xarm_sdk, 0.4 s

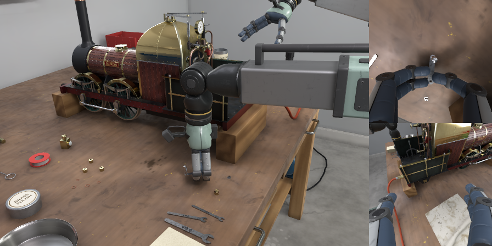R 644 -267 245, 30 75 -59, 93 -36 2, 126, tips 0 -75 146, 12 74 147, -12 74 147. L 612 221 12, 1 0 -100, 58 -82 0, 4, tips 0 11 129, 12 -9 130, -12 -10 130. Camera 297 777 463, 48 -76 -44, -86 -52 -4
right.set_servo_cartesian([643.9, -266.8, 245.3, 178.1, -53.5, 70.4])
right.set_gripper_position(850)
right.move_thumb(0.0, -74.9, 145.6)
right.move_index(11.5, 73.6, 146.8)
right.move_middle(-11.5, 73.6, 146.8)
left.set_servo_cartesian([612.0, 221.4, 11.6, 179.8, -0.2, 35.2])
left.set_gripper_position(24)
left.move_thumb(0.0, 11.2, 129.1)
left.move_index(11.5, -8.6, 129.6)
left.move_middle(-11.5, -10.4, 130.3)

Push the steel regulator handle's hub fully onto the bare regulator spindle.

right.set_servo_cartesian([643.7, -266.7, 245.5, 178.1, -53.5, 70.4])
left.set_servo_cartesian([611.5, 221.4, 49.2, 179.8, -0.2, 35.2])
left.set_gripper_position(0)
left.move_thumb(0.0, 1.6, 123.4)
left.move_index(11.5, -1.8, 126.1)
left.move_middle(-11.5, -0.4, 125.2)
